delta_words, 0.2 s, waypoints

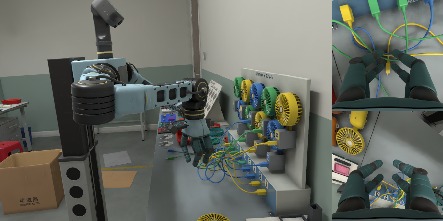R 74 326 745, 0 100 0, -47 0 88, 20, tips 19 -18 131, 19 18 131, -19 18 131, -19 -18 131. L 164 455 1130, 40 91 -9, -24 1 -97, 16, tips 18 16 131, 19 -16 131, -19 -16 131, -19 16 131. Base. Camera 1288, -1 22 98, 100 7 0

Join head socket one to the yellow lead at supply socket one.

R right 0 open 1t500500500i500500500m500500500r500500500 L left 2 down 8 tipnear 2 tipright 4 close 5t500496500i500505500m500505500r500495500
